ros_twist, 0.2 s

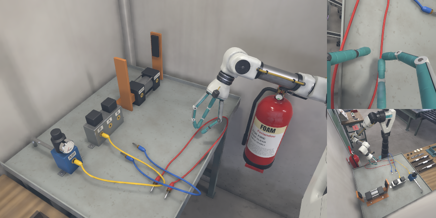R 407 -336 71, 24 42 -87, 90 -44 4, 17, tips 0 -31 199, 6 4 199, -6 3 200. Base. Camera 162 332 763, 39 -65 -65, -87 -50 -2

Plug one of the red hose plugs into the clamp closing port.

twist: {linear: {x: -0.042, y: -0.154, z: -0.083}, angular: {x: -0.14, y: 0.16, z: -0.42}}
gripper: {position: 0.016}
thumb: {thumb_x: 0.000, thumb_y: 0.000, thumb_z: 0.000}
index: {index_x: 0.000, index_y: 0.000, index_z: 0.000}
middle: {middle_x: 0.000, middle_y: 0.000, middle_z: 0.000}
cmd_vel: {linear: {x: 0.000, y: 0.000}, angular: {z: 0.00}}
